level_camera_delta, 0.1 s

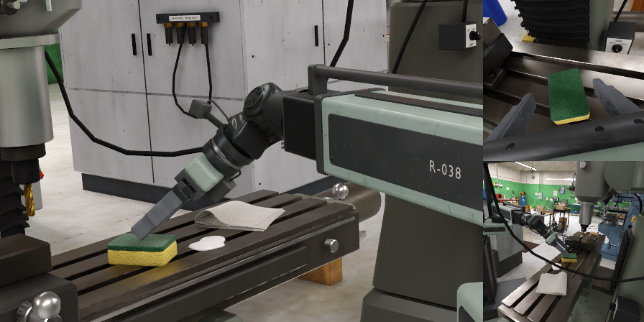R -155 345 1199, -73 65 20, 27 0 96, 92. Camera 1397, -1 21 98, 100 6 0

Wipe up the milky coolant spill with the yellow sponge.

R488520504497501489500
